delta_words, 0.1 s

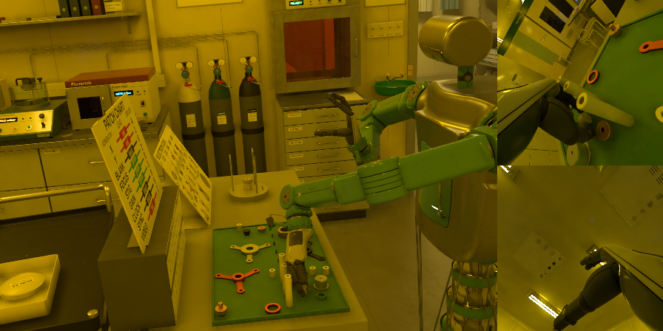R 207 354 1517, -93 -36 -6, 36 -93 2, 96, tips 15 -12 123, 21 106 124, 4 106 125. L 82 675 1073, 18 97 -15, 23 10 97, 19, tips 15 -23 124, 15 -70 125, 7 -43 75. Base. Camera 702, -2 31 95, 100 8 0

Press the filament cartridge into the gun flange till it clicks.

Rt500500500i500500500m500500500 L right 0 tipaway 0 open 1t500500500i500500500m500500500 B500500500
